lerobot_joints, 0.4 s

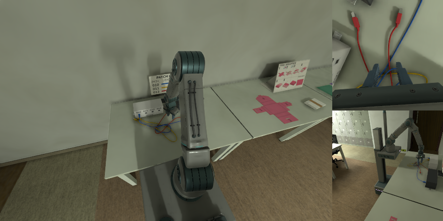R joints 12 40 6 115 -18 22 65, 523 -70 96, 5 -6 -100, -83 -56 -1, 38. Torso joints 555. Base. Camera -2 128 813, 63 -19 -76, -29 -96 0
{"j1.pos": 11.7, "j2.pos": 40.5, "j3.pos": 5.6, "j4.pos": 115.0, "j5.pos": -18.0, "j6.pos": 22.4, "j7.pos": 65.1, "grip.pos": 35, "t1.pos": 554.6, "forward.pos": 0.0, "left.pos": 0.0, "turn_left.pos": 0.0}

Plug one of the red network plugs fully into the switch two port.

{"j1.pos": 20.1, "j2.pos": 45.8, "j3.pos": 3.0, "j4.pos": 104.0, "j5.pos": -12.4, "j6.pos": 28.4, "j7.pos": 69.9, "grip.pos": 35, "t1.pos": 554.5, "forward.pos": 0.2, "left.pos": 0.0, "turn_left.pos": 0.0}
